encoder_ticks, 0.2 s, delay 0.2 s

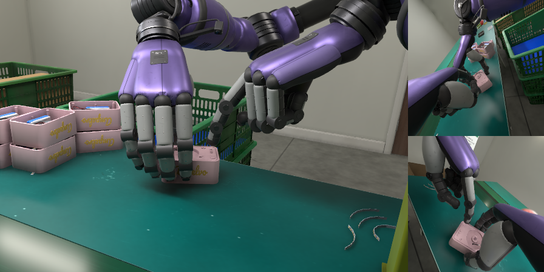R joints 63 22 -50 72 -101 76 144, 848 -111 787, -10 3 -99, 29 96 0, 77, tips 27 29 218, 37 132 219, 7 132 219, -22 126 213, -49 130 191. L joints 62 20 -68 114 28 -91 60, 695 -18 835, 4 -2 -100, -95 30 -5, 0, tips 57 -136 165, 50 -192 212, 9 -70 112, -17 -66 102, -39 -66 95. Torso joints 400. Camera 1042 542 1075, -33 -88 -33, -94 34 4
2764,2293,1476,2863,903,2913,3686,77,27,29,218,37,132,219,7,132,219,-22,126,213,-49,130,191,2749,2273,1276,3350,2372,1013,2726,0,57,-136,165,50,-192,212,9,-70,112,-17,-66,102,-39,-66,95,400

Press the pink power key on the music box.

2764,2293,1477,2863,903,2913,3685,62,27,42,215,37,124,218,7,127,218,-22,126,213,-48,130,191,2750,2272,1280,3339,2397,1002,2715,0,57,-136,165,51,-193,213,9,-70,112,-17,-66,103,-38,-65,96,400
